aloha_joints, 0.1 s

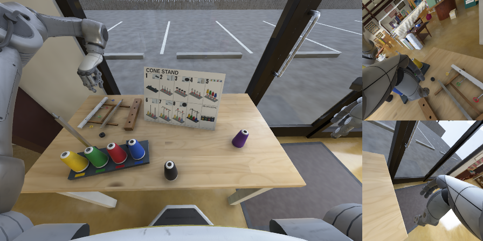R joints 106 127 -91 133 -105 87 -105, 364 -499 252, 0 0 -100, 64 -77 0, 60, tips 12 12 134, 26 89 136, 7 89 135, -11 43 71. L joints 105 46 -138 39 -47 115 -25, 652 397 219, -6 0 -100, 95 -32 -6, 12, tips 15 -30 134, 17 -70 136, 7 -47 80, -11 -43 71. Torso joints 652. Base. Camera 133 -3 549, 67 -1 -74, -2 -100 0
[1.835, 0.807, -2.408, 0.687, -0.819, 2.008, -0.432, 0.12, 0.015, -0.030, 0.134, 0.017, -0.070, 0.136, 0.007, -0.047, 0.080, -0.011, -0.043, 0.071, 1.845, 2.222, -1.591, 2.323, -1.828, 1.521, -1.826, 0.58, 0.012, 0.012, 0.134, 0.026, 0.089, 0.136, 0.007, 0.089, 0.135, -0.011, 0.043, 0.071, 0.652, 0.000, 0.000, 0.000]

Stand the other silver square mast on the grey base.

[1.784, 0.742, -2.319, 0.623, -1.034, 1.921, -0.688, 0.12, 0.016, -0.030, 0.134, 0.017, -0.071, 0.136, 0.007, -0.047, 0.080, -0.011, -0.044, 0.071, 1.846, 2.222, -1.589, 2.322, -1.826, 1.523, -1.827, 0.58, 0.012, 0.013, 0.134, 0.026, 0.089, 0.136, 0.007, 0.089, 0.135, -0.011, 0.043, 0.071, 0.651, 0.000, 0.000, 0.000]
